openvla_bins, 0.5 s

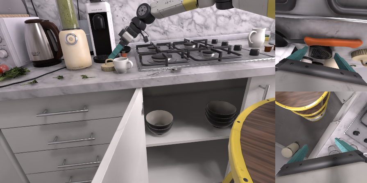R 689 -274 448, 7 90 42, -75 -23 62, 110. L -128 -198 857, -65 65 39, -10 43 -90, 110. Camera 1117, -7 -90 -43

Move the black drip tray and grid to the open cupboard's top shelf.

128 128 128 128 128 128 255 113 135 133 128 128 128 255
